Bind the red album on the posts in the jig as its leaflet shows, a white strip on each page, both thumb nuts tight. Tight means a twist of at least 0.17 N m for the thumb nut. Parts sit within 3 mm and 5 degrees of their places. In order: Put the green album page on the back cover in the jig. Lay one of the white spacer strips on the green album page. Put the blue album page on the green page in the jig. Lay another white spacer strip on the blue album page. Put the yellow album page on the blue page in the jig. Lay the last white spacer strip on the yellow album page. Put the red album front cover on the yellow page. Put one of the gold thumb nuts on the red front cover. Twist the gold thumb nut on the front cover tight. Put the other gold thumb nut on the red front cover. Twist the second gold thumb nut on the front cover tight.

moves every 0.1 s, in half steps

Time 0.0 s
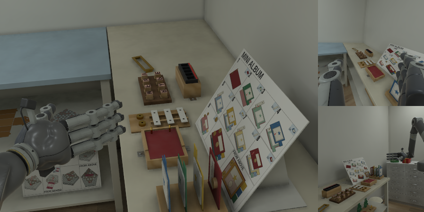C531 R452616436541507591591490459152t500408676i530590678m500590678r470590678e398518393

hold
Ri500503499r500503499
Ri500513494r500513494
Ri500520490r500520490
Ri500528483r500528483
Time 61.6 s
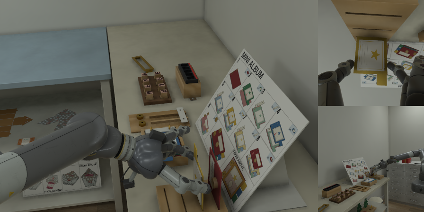C531 R517656434586550515484499599092t500440676i530620661m500556678r470625656e396607348

Rt500502500
Rt500499500m500499500r500499501
Rt500502500i500504497m500494500r500496503
Rt500504500i500499501m500492500r500493506
Rt500505500i500496503m500491500r500493506
Rt500506500i500493506r500492506
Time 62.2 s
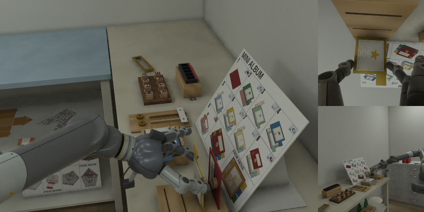C531 R517656434586550515484499599090t500440676i530619662m500554678r470620661e396607348

Ri500494505r500492506
Ri500494505r500492506
R500498500i500496502r500492505
R500490500r500492505
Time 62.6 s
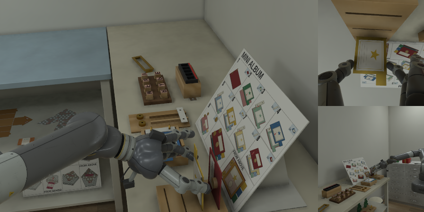C531 R517656434586550515484499599089t500440676i530611668m500554678r470610668e396607348

R500482500i500498501
R500470500i500493504r500494503
R499462502e491482503
R498462508501502503500r500496502e498480508
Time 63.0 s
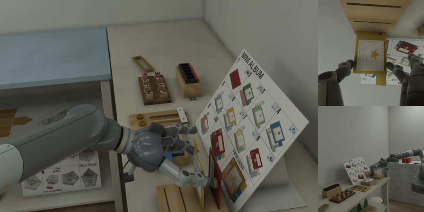C531 R517650434586550515484499599089t500440676i530605671m500554678r470602673e394603349

R497464516503504505500i500495502
R497466537507510511500
R494468561513516519500
R491474583519522527500
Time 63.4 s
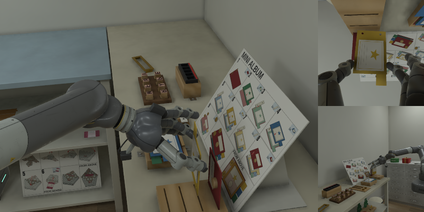C531 R516643442582556512491492599089t500440676i530600673m500554678r470600674e399595355

R486484592522528532500e573456575
R484492585525530535500e572470572
R484500571525530535500e562482563
R485504548525530535500
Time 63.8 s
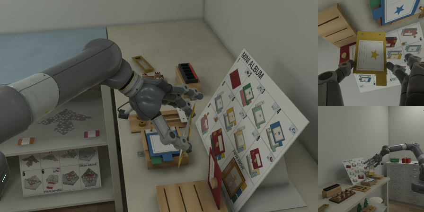C531 R512642460568573507518475595089t500440676i530600673m500554678r470600674e414588370

R486510531526530537500
R487512521526530537500
R487514515527530535500
R488516513527530535500e531528509
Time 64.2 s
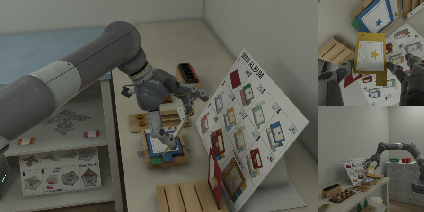C531 R508644466547588509547466581089t500440676i530600673m500554678r470600674e422590376

R486516510527530535500e531532508
R488516511525530535500e528532504
R488518511525530535500
R488522511526530537500
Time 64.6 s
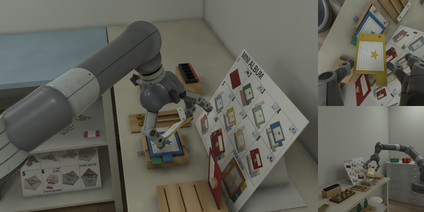C531 R505648469526595519573468560089t500440676i530600673m500554678r470600674e428597377

R489526509526530537500
R491530508527530535500
R492534506527530535500e520564483
R492534506525530535500e516568482
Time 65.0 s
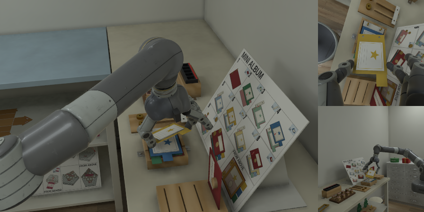C531 R502655471506594534592482535089t500440676i530600673m500554678r470600674e433608375

R492534506523528532500
R492528504521524527500
R495522503517518520500
R497512503509510511500
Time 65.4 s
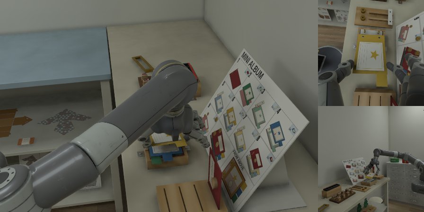C531 R501661472494587548599498516089t500440676i530600673m500554678r470600674e434620372

hold
hold
hold
R498504512
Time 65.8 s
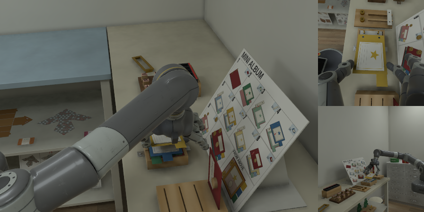C531 R501661472494587549599499515089t500440676i530600673m500554678r470600674e434621372

R497506524
R497506530
R496504526
R496502520
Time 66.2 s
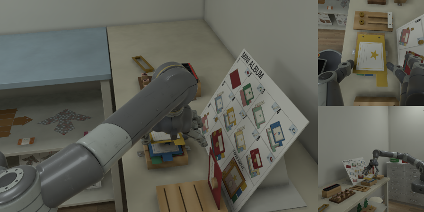C531 R500663478493587549599499515089t500440676i530600673m500554678r470600674e437621374

R498502514e508510507
R500504508
R501508504
R499508502
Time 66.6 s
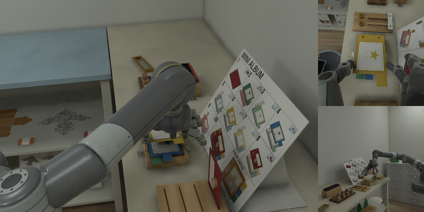C531 R500664480494587549599499515089t500440676i530600673m500554678r470600674e438622375

R499508502
R500510500
R498512499
R500512500
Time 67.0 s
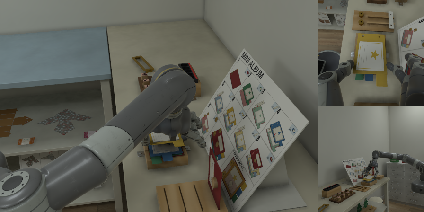C531 R499666480494587549599499515089t500440676i530600673m500554678r470600674e438623375

R500510500
R500512500
R500516500
R500518500
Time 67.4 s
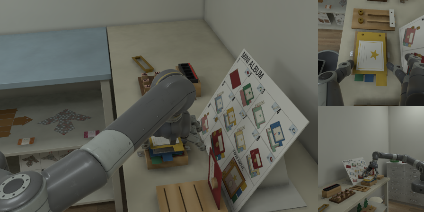C531 R500669480494587549599499515089t500440676i530600673m500554678r470600674e438625375

R498516499499500502500
R499514497
R501512498
hold
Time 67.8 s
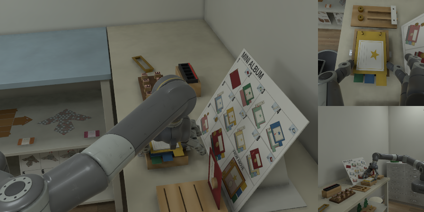C531 R499672480493587549599500515089t500440676i530600673m500554678r470600674e438626374

R500502500
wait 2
Rt500504501i500499501m500494501r500499501
Rt500497503i500497502m500501502r500497502
Rt500484504i500494503m500518503r500493503
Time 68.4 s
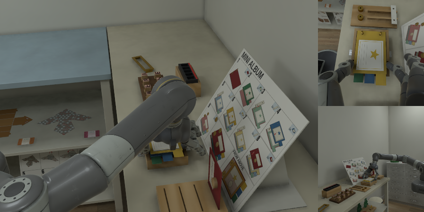C531 R499672480493587549599499515092t500438678i530598674m500554679r470599675e438626374

Rt500472500i500492503m500534500r500492503
Rt500475499i500493503m500530499r500493503
Rt500481497
Rt500492498m500509498
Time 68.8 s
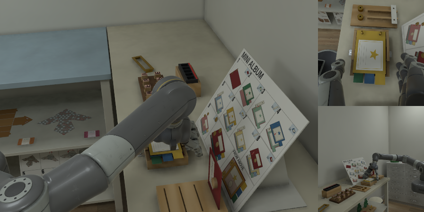C531 R499673480493587549599500515151t500411677i530591678m500585679r470591678e438626374

Rt500494498
Rt500497499m500504499
R501488504501498498500t500506499i500491500m500491500r500491500
R501468511499494497500t500512500i500488500m500488500r500488500e508486515
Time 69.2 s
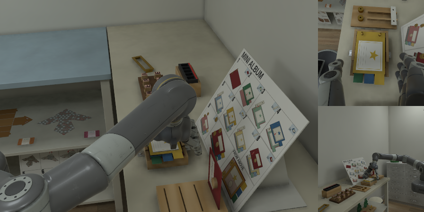C531 R500671481493587549599499516149t500412677i530585679m500585679r470585679e438626374

R502456521497488497500i500489500m500489500r500489500
R504456533495478494500t500509499i500489500m500490499r500490499
R509464545492468491500t500507499i500489499m500489499r500489499
R511476554491460487500t500507500i500489500m500489500r500489500
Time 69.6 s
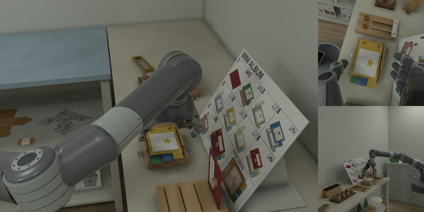C531 R501662489488589544594495535123t500423676i530570678m500570678r470570678e443618384

R513484560490456484500t500507500i500495500m500495500r500495500e532464585
R514488563488454484500t500507499i500496500m500496500r500495500e530468593
R513490565488452484500t500508499i500497500m500497500e526470598
R511490564490452484500t500499500i500497500
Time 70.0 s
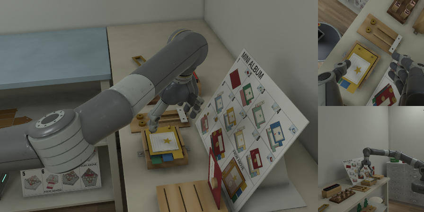C531 R504660502485594531574489567110t500431676i530565678m500565678r470565678e449611404

R512490562490452484500t500499500
R514494563488452484500t500499500m500499500r500499500
R516500564488452484500t500505500i500497500m500497500r500497500
R516506564488452484500t500503500i500499500m500499500r500499500
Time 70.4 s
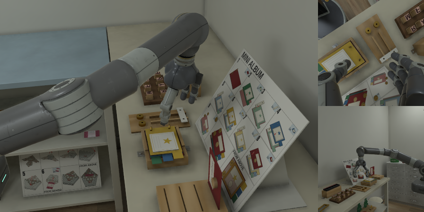C531 R507659516486597518543489590108t500431676i530563678m500563678r470563678e451605427

R516510564490452484500t500503500i500501500m500501500r500501500e498502602
R518512564491452482500m500501500e495506599
R518516562489454482500i500501500r500501500e490510600
R515514561488456484500t500501500
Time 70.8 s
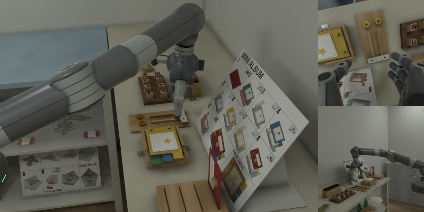C531 R511662529493600507507494600107t500433676i530564678m500564678r470564678e450606450

R514514555491460487500
R514510544493466487500
R508506528495478490500
R503502511497490495500
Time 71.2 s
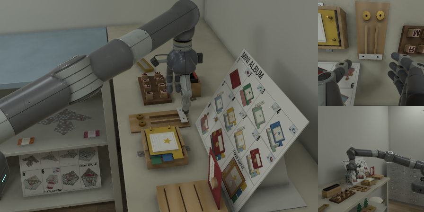C531 R513664538499600501485499599107t500433676i530564678m500564678r470564678e446609466

hold
R503500499
hold
hold
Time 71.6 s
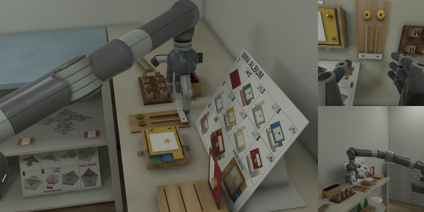C531 R514664538500600501485499599107t500433676i530564678m500564678r470564678e446609467

R500516500
R500532500
R500542500
R498544499
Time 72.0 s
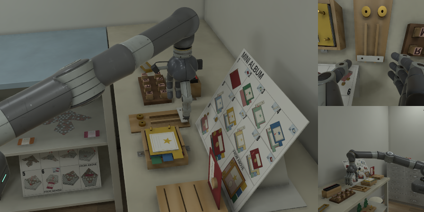C531 R514671538500600501485499599107t500433676i530564678m500564678r470564678e447611465

R499542497
R501538498
R500530500e509518486
R500520500
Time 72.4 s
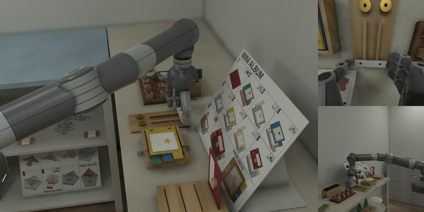C531 R513679538499600501485499599107t500433676i530564678m500564678r470564678e449615462

R500508500
hold
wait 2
Rt500505500i500496500m500496500r500495500
Rt500508500i500498500m500498500r500498500
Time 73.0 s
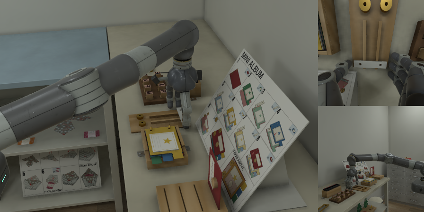C531 R514679538500600501485499599103t500435676i530562678m500562678r470562678e450615462

Rt500504500r500498500
Rt500501500i500497500m500497500r500496500
Rt500501500i500495500m500495500r500495500
Rt500502500i500495500m500495500r500495500
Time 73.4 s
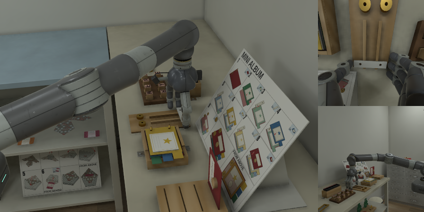C531 R514679538500600501485499599097t500438676i530559678m500558678r470558678e450615462

Rt500503500i500495500m500495500r500495500
Rt500503500i500496500m500496500
Rt500503500
Rt500499500i500499500m500499500
Rt500502500i500499500m500498500r500498500
Rt500505500i500497500m500497500r500497500
hold
Rt500506500i500496500m500495500r500496500
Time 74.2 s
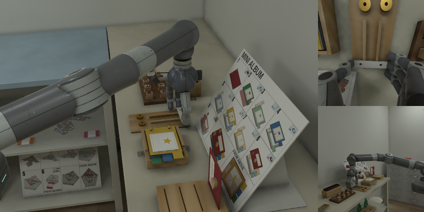C531 R514679538500600501485499599090t500441676i530553678m500556678r470552678e450615462

Rt500506500m500494500
Ri500497500m500493500r500497500
Rt500506500m500492500
Rt500504500m500494500
R499488497500504500500t500503500i500499500
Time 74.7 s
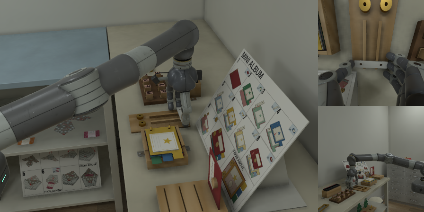C531 R513679538500600501485499599090t500442676i530550678m500556678r470549678e450615462

R499474497500508500500t500502500m500495500r500501500
R495464494501518498500i500501500
R492462491500528500500t500501500m500496500
R488464484500540500500r500501500
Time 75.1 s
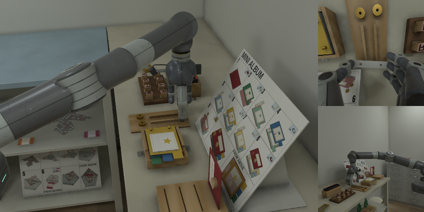C531 R512671536500600501502499600090t500442676i530550678m500556678r470549678e449611460

R483468480500548500500i500501500
R479476475500554500500e505482456
R477482472499556502500t500503500m500495500e505486456
R477488472499558502500e503486455
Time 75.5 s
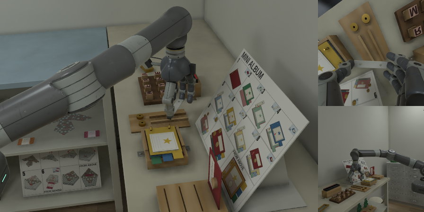C531 R508666531501600501543499590090t500441676i530550678m500555678r470550678e450606451

R475486471500558500500t500504500m500494500e502484453
R476490470500556500500
R474494469499558502500
R473500466501558503500t500503500m500495500
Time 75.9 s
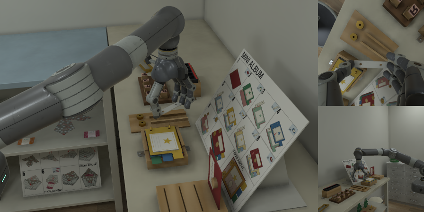C531 R502665524502600500578499563090t500442676i530551678m500555678r470550678e450603441

R471502466499556502500e501498448
R471504464499554502500
R472506468499552502500
R477506472500544500500
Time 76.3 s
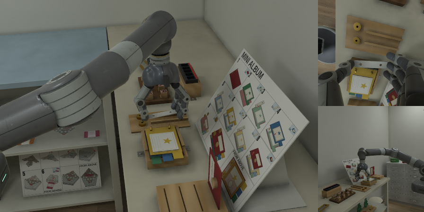C531 R496666517502600500596498527090t500442676i530551678m500555678r470550678e450602430

R482504478500534500500
R490502486499518502500
hold
hold
